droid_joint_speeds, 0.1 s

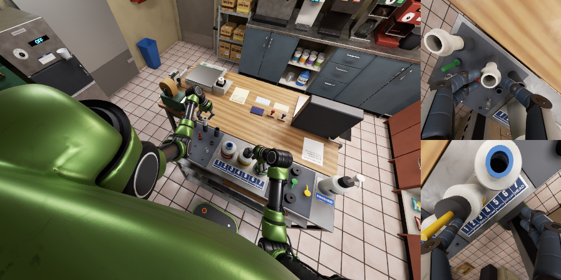R joints -19 -2 115 21 -77 149, 466 -44 188, 2 1 -100, -61 -79 -2, 102, tips 0 -60 146, 12 60 147, -12 60 146. L joints 21 29 68 36 -89 104, 635 371 154, -3 5 -100, 54 -84 -6, 37, tips 0 28 145, 12 -27 146, -12 -27 146. Torso joints 832. Base. Camera 93 32 933, 44 24 -86, 48 -88 0

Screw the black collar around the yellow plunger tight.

[-0.06, 0.16, -0.18, -0.03, 0.03, 0.05, 0.21, 0.000, 0.000, 0.000, 0.000, 0.000, 0.000, 0.000, 0.000, 0.000, 0.00, 0.01, -0.02, 0.00, 0.01, 0.00, 0.70, 0.000, 0.000, 0.000, 0.000, 0.000, 0.000, 0.000, 0.000, 0.000, 0.000, 0.000, 0.000, 0.00]
